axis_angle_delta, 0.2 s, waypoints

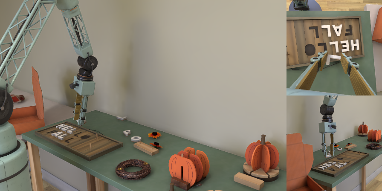R 620 260 89, -13 18 -97, 24 96 14, 53. Camera -455 -1296 760, 69 67 -28, 69 -73 -3

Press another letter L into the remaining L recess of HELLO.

position: -2.1 -2.1 0.0; rotation: 0.24 0.30 -0.92 43.0; gripper: 4.3
